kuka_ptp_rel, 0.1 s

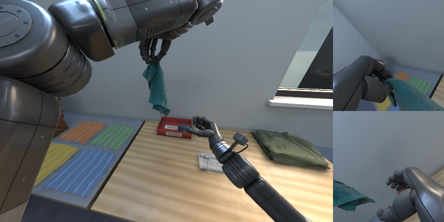R joints 39 33 -41 126 -2 -44 132, 515 -35 1116, 44 90 1, 89 -44 11, 57, tips 15 11 124, 21 83 125, 4 83 125, -12 83 122, -28 85 109. L joints 139 3 -102 57 67 -115 84, 546 125 1359, 25 35 -90, -52 -74 -43, 0, tips 14 -45 121, 20 -60 126, 3 -60 126, -12 -52 122, -27 -54 109. Torso joints 279. Base. Head 9 26. Camera 109 13 1396, 86 14 -48, 15 -99 -1

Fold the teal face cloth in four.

R: PTP_REL {A1 -1.45, A2 -1.18, A3 1.42, A4 -0.50, A5 0.94, A6 0.50, A7 -2.30}
R: GRIP(56.8)
L: PTP_REL {A1 -0.76, A2 -0.02, A3 0.24, A4 -0.13, A5 -0.45, A6 0.03, A7 -0.02}
SET_torso({t1 9.0})
